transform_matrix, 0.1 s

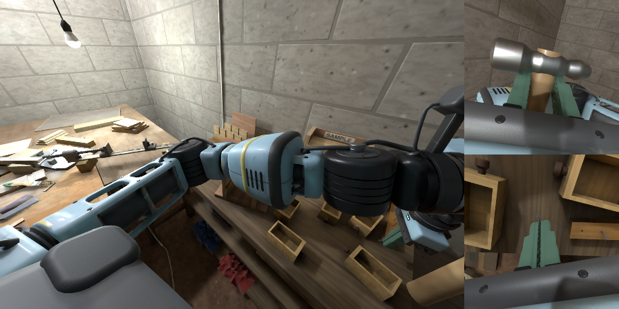R 600 -219 884, 1 9 -100, 100 0 1, 1. L 434 -211 1243, 19 -95 24, -98 -20 1, 25. Base. Head 31 34. Camera 189 46 1330, 71 42 -57, 51 -86 0
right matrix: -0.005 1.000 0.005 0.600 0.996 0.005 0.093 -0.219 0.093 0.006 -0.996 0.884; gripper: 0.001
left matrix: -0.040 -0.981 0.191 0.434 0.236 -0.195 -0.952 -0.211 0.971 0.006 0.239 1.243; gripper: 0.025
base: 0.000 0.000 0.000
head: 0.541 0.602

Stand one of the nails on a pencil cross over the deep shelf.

right matrix: 0.005 1.000 0.018 0.608 0.969 -0.009 0.247 -0.201 0.247 0.016 -0.969 0.907; gripper: 0.000
left matrix: -0.043 -0.981 0.191 0.434 0.236 -0.196 -0.952 -0.212 0.971 0.004 0.240 1.244; gripper: 0.000
head: 0.540 0.602
